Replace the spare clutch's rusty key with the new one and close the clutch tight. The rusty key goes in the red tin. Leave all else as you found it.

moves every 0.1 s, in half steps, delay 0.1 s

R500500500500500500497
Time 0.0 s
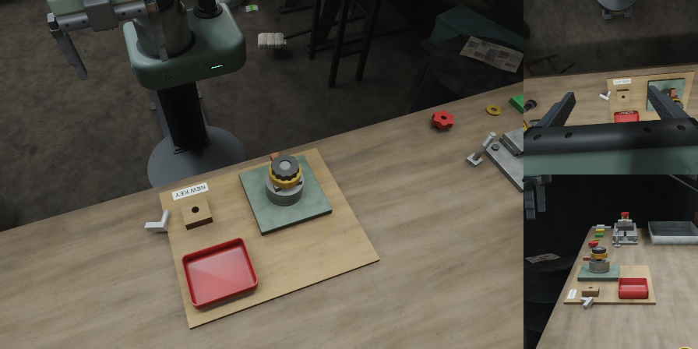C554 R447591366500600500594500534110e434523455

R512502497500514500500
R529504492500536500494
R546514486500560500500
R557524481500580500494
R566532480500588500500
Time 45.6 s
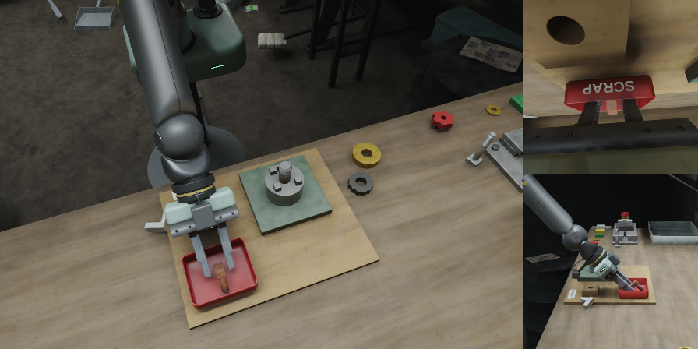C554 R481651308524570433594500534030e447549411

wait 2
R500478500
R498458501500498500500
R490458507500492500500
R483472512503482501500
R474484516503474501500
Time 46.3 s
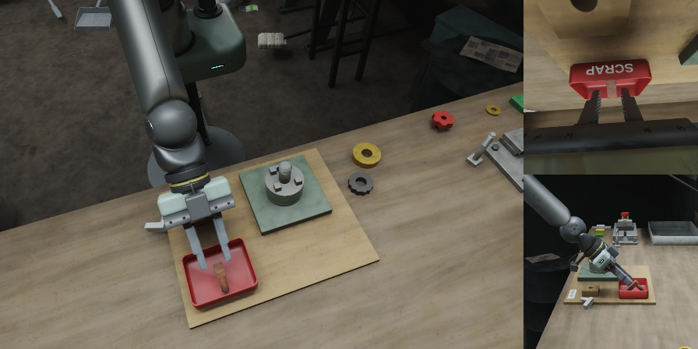C554 R479644309527570434592500538030e441546413

R469494518503472501500
R468500521503468501497
R463502525503462501500
R456504528503458501500e340574493
R451504532503452501500e345592500
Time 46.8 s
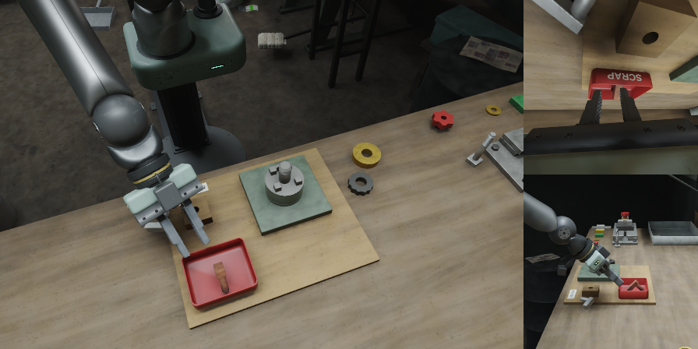C554 R470643315544572447576501565027e405553411

R445506535503446501497
R431510541503438503500
R424516551502430504500
R431522547502438504500
R448528536503452503500
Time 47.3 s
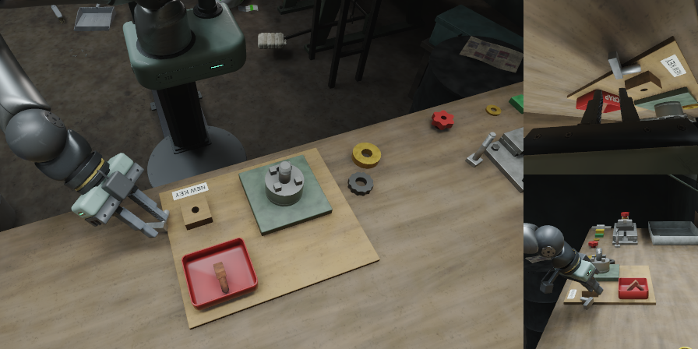C554 R452645326563575479530502595024e368582413

R474522520503472501500
R490510507
R501502502501498502500
hold
hold
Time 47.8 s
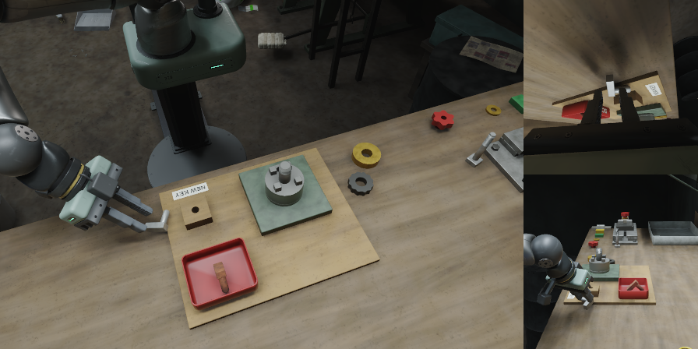C554 R447648330564576491512501599024e364591413

R501510502
R501522502
R500528500502498499500
R500526500
R500518500
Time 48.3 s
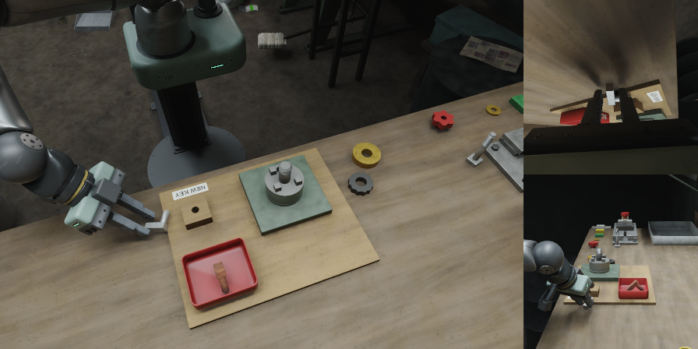C554 R447653330565576492512500599024e364593412

hold
hold
R500498500500500500476
hold
hold
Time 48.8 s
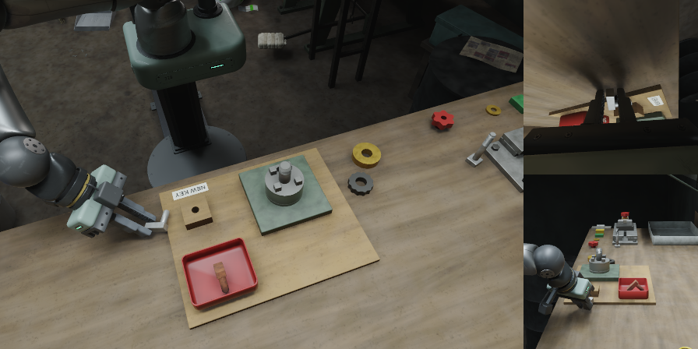C554 R447654330565576492512500599011e364594412

hold
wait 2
R504482500499504503500
R510462502495508509500e505460511
R524454511491518524500e524414516
R540454517486528537500e559360520
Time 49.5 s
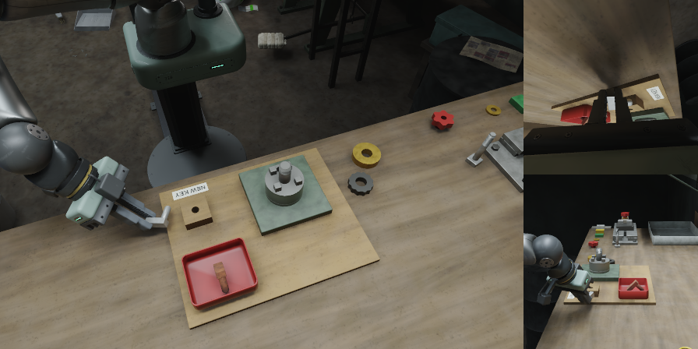C554 R448649330560579487517503599011e365589413

R554454524484530544500e600332524
R561460530486532543500e638334527
R570462535485534541500e663356534
R579460540485534539500e671384537
R584460542483536536500e663420534
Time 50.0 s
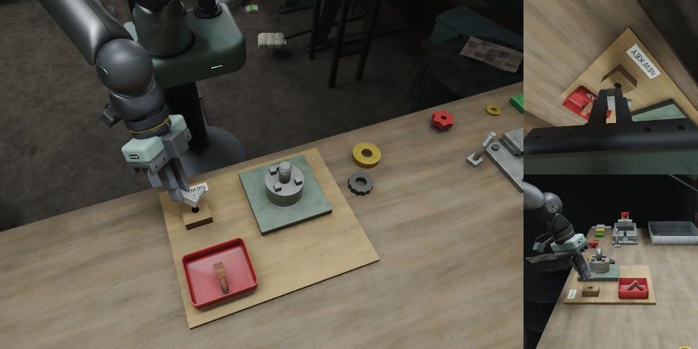C554 R465638339517591463539529588011e396548420

R586460543478536534500e651448530
R586460543469536533500e634476518
R578462538461534537500
R571466532457532541500
R566466530449530548500
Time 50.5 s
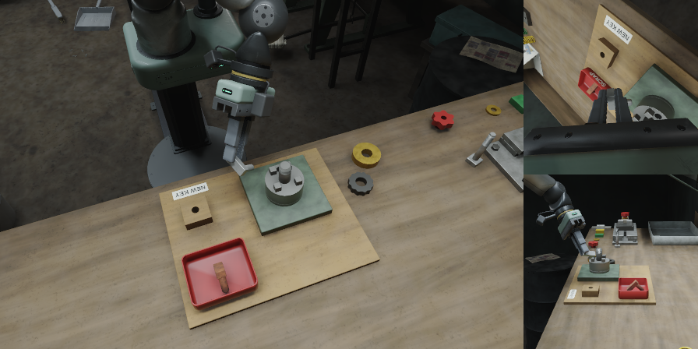C554 R488627350471575440548566558011e435536426

R559466531444526557500
R554470529444522562500
R549476527447520563500
R536494522459514551500e615572504
R519518514478508529500e582548517
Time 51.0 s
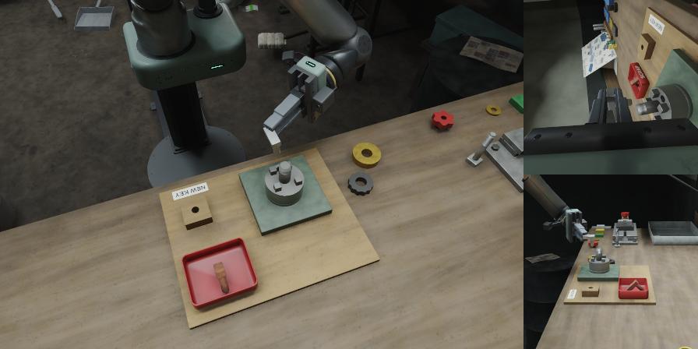C554 R503618357432512427509599507011e472552420

R507538506490504513500e555534515
R500554500e543528514
R500544500e532520512
hold
R498504501
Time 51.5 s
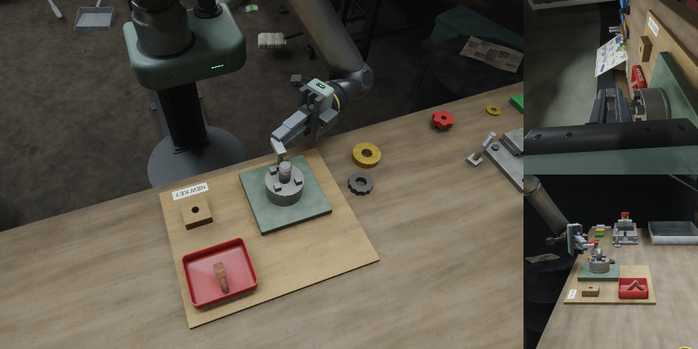C554 R505628358430500429500600500011e488562425

hold
R500500500
R500504500
R500512500e509506505
R500518500e515508509
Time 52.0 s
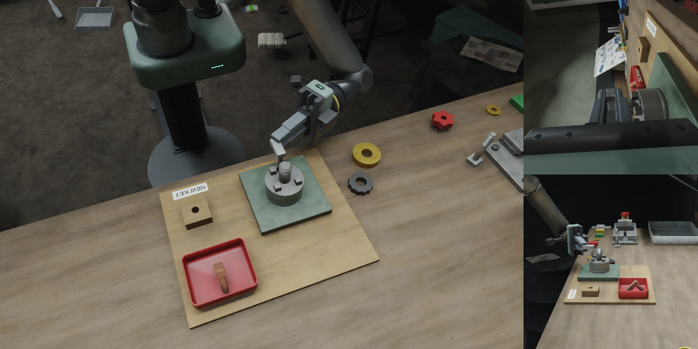C554 R504629358430500429500600500011e489562425

R500520500e517510508
R500524500503500501500e514512503
R500528500
R499530498500500500500
R500528500
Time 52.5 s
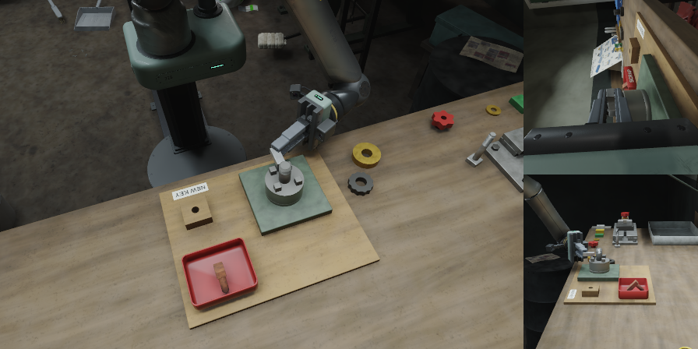C554 R504635358430501429500600501011e493565426

R500520500
R500508500
hold
hold
R500502500500500500512
hold
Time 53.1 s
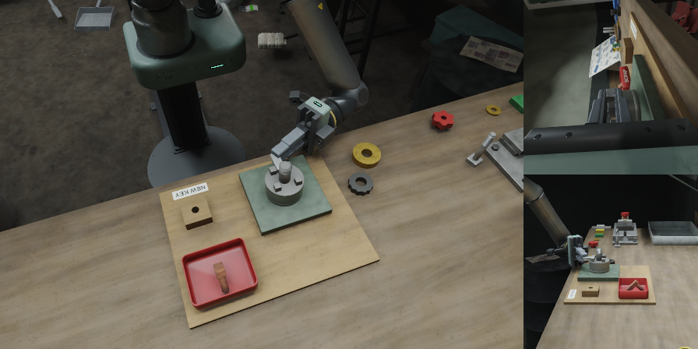C554 R504638358430500429500600500011e494568425

hold
hold
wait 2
R514500516e512500517
R528498529502500499500e523500533
R534492527505496496500e515490530
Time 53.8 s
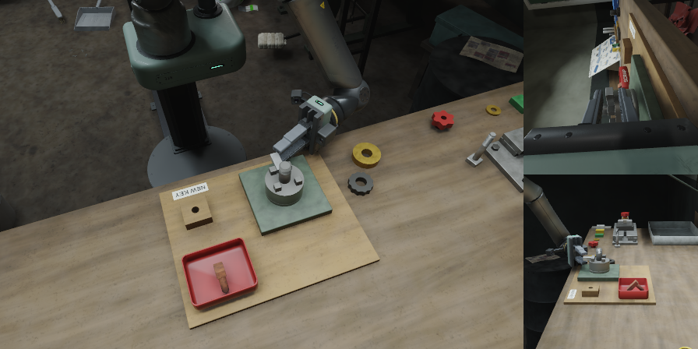C554 R506639361430500428500600501023e495568426

R531488515511492491510
R542500506529478476500
R560514502548464464513
R571518504559458461500
R579522507566456462508
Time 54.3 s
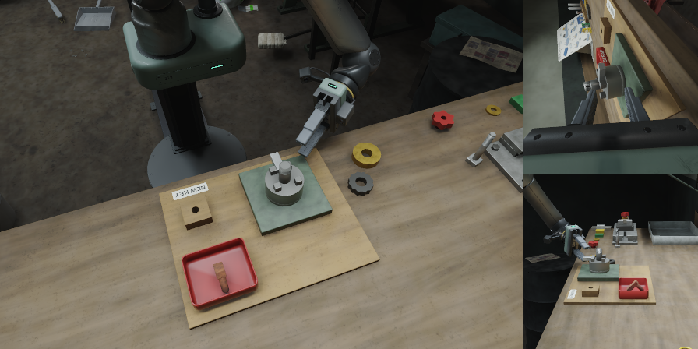C554 R519639364449535421517594530042e490558432

R575520511567456469500
R567518512566458476508
R565518515566460482500e442500447
R568518516569460487508e451528428
R566518517571458493500e468556416
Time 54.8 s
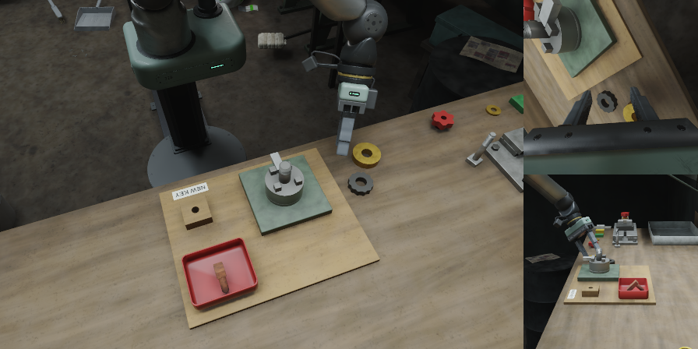C554 R539644368491586450512551585065e472548425

R561518519568458496505e488580413
R547520517559466500500
R533524512545474502500
R517516508523486503500
R503506503507496501500
